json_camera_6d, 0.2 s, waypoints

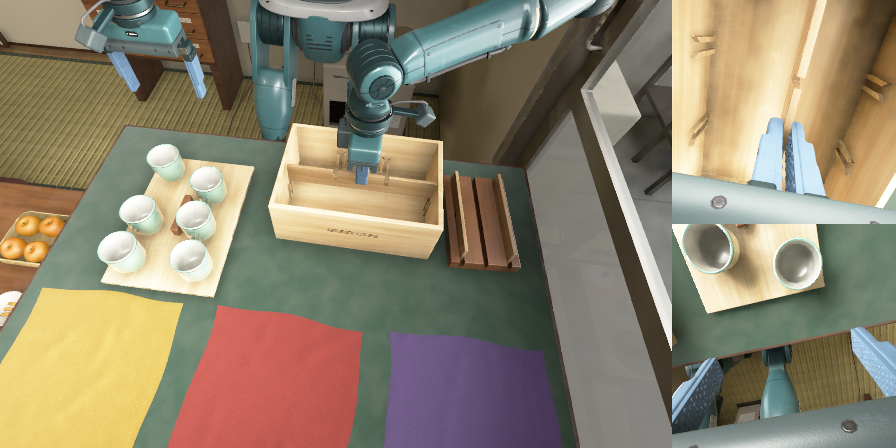R -294 -240 623, -2 52 85, -99 -12 5, 110. L 47 -88 644, -1 53 85, -15 84 -52, 5. Base. Camera 1342, 2 -52 -85
{"right": {"position": [-0.294, -0.240, 0.623], "rotation": [-0.123, 0.846, -0.519, -0.992, -0.115, 0.046], "gripper": 0.110}, "left": {"position": [0.047, -0.088, 0.644], "rotation": [0.989, 0.130, -0.066, -0.145, 0.840, -0.523], "gripper": 0.005}, "base": [0.000, 0.000, 0.000]}

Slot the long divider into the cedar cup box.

{"right": {"position": [-0.294, -0.240, 0.623], "rotation": [-0.123, 0.846, -0.519, -0.992, -0.116, 0.047], "gripper": 0.110}, "left": {"position": [0.046, -0.078, 0.660], "rotation": [0.989, 0.130, -0.065, -0.145, 0.840, -0.523], "gripper": 0.000}, "base": [0.000, 0.001, 0.000]}
